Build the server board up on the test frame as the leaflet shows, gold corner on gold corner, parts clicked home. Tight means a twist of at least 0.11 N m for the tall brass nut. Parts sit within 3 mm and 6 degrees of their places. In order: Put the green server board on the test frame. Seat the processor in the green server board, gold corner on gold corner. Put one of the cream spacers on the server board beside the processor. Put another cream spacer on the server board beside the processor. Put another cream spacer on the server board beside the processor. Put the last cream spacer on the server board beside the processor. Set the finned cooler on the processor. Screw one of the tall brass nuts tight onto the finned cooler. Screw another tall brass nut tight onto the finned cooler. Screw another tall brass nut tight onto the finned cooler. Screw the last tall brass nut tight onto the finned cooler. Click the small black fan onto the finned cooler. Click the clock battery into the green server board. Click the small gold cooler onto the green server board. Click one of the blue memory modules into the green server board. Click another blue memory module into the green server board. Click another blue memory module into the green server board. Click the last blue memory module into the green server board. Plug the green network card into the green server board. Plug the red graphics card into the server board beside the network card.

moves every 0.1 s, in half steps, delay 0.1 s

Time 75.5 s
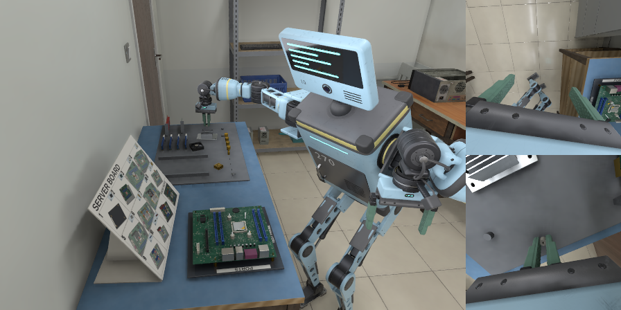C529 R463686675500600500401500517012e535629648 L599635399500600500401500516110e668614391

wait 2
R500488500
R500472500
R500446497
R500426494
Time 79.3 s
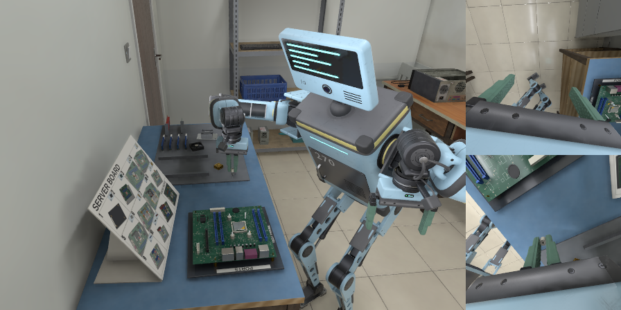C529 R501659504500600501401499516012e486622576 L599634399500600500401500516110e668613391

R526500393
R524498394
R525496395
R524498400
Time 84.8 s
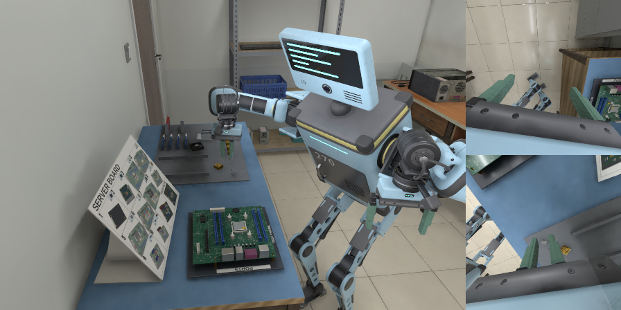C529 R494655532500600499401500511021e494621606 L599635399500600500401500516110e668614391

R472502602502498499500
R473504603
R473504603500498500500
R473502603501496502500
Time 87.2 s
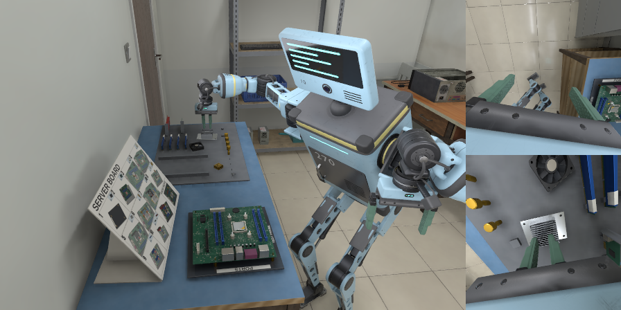C529 R467673638500600500400500503021e542621651 L599635399500600500401500516110e668614391

hold
R500502500500500500540
R498506501500500500540
R497510500500500500540e497508500
R497510500500498500540
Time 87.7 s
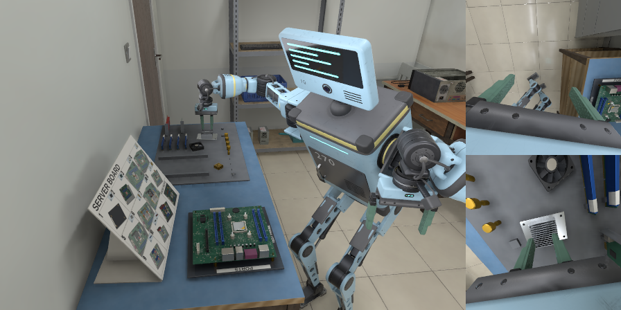C529 R467674638500600500400500504042e542621651 L599635399500600500401500516110e668614391

R497508500501498502535
R497508500
R499510498
R499512498
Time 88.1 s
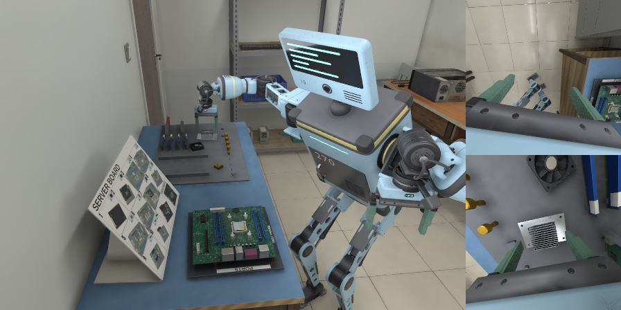C529 R466676638500600500400500503084e542622650 L599635399500600500401500516110e668614391

R500520500
R500526500
R500528500
R500524500
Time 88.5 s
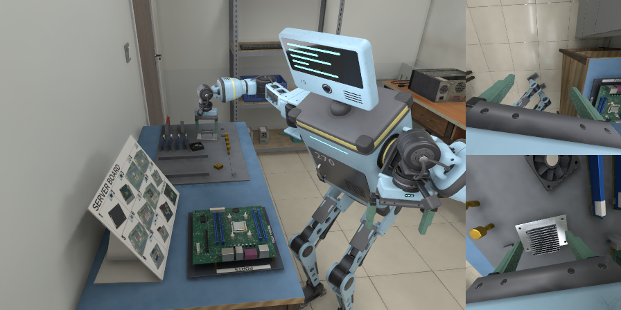C529 R466681638500600500400500503084e542622650 L599635399500600500401500516110e668614391

R500514500
hold
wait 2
R500500500500500500460
R500500500500500500460
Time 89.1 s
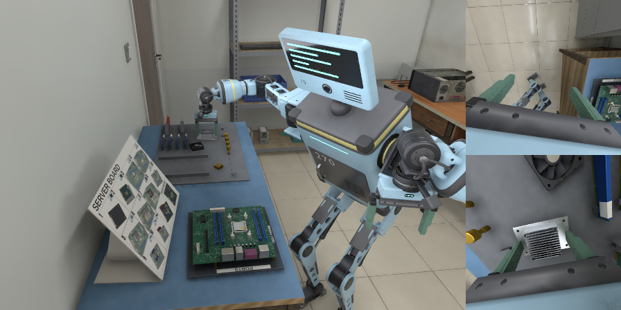C529 R466683638500600500400500503084e541622650 L599635399500600500401500516110e668614391

R500500500500500500460
R500500500500500500460
R500500500500500500460
R500500500500500500490
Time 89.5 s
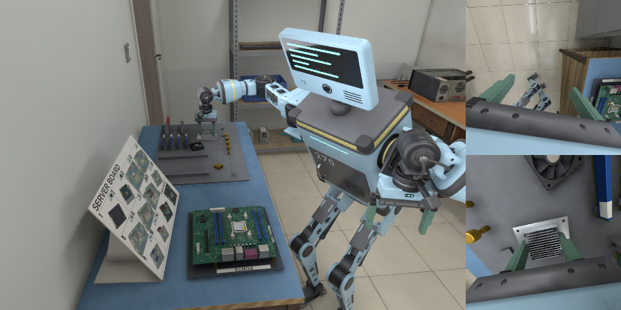C529 R466683638500600500400500503057e541622650 L599635399500600500401500516110e668614391

R500500500500500500490
R500500500500500500490
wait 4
R500488500
R500470500
R499444498e500502500
R502422496e500502500
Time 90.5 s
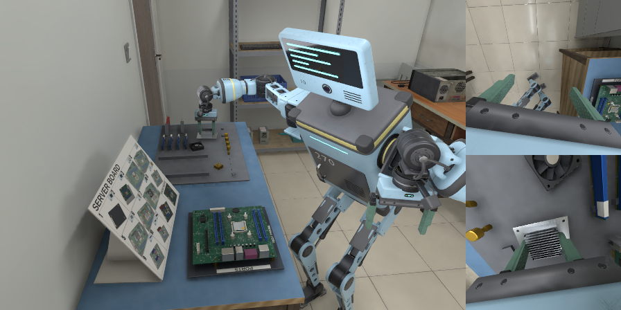C529 R466679638500600500400500503057e542622650 L599635399500600500401500516110e668614391

R504416483500502500500
R506426468500504500500
R511456445500508500500
R515482429500510500500
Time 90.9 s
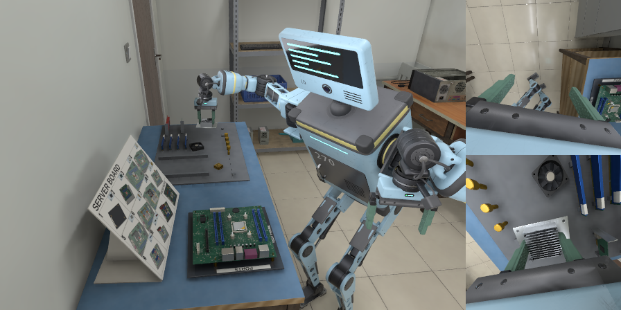C529 R467663633499600500400499505057e541621650 L599635399500600500401500516110e668614391

R519494412499514498500
R522496398499516498500e476508491
R524496391500518500500e472510490
R524494391500522500500e461508483
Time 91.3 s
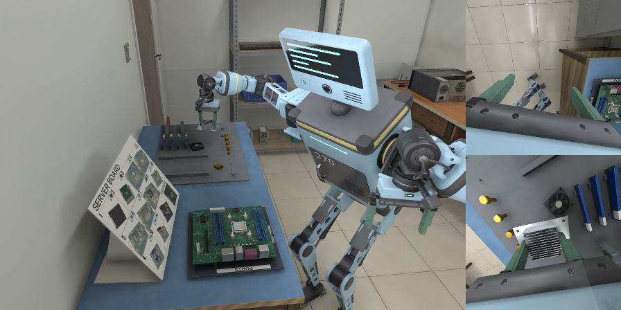C529 R471661613500600500401500516057e536622648 L599635399500600500401500516110e668614391

R524494391499524498500e456508480
R523494390497524500500e448512474
R524496391499526498500
R523496392500528500500
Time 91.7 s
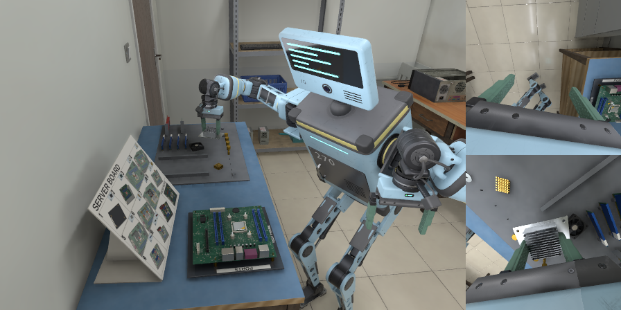C529 R476660589500600500406500533057e525624642 L599635399500600500401500516110e668614391

R524496391500528500500
R524494391499528498500
R524496391499528498500
R524496391500530500500
